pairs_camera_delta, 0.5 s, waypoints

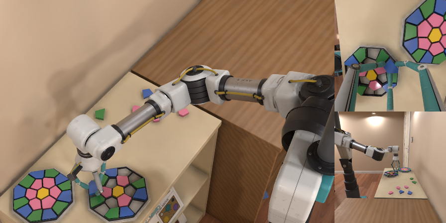R -233 241 1566, -2 64 77, -48 -68 55, 33, tips 0 -23 198, 19 12 199, -20 11 199. Base. Camera 1418, 1 -62 -78

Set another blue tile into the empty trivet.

position x=+0 y=+3 z=+4 rotation rx=+0.4 ry=+0.1 rz=-0.7 grip=-15 thumb thumb_x=+0 thumb_y=+8 thumb_z=-2 index index_x=-12 index_y=-6 index_z=-4 middle middle_x=+12 middle_y=-8 middle_z=-4 | base forward=+0 left=+0 turn_left=+0.0
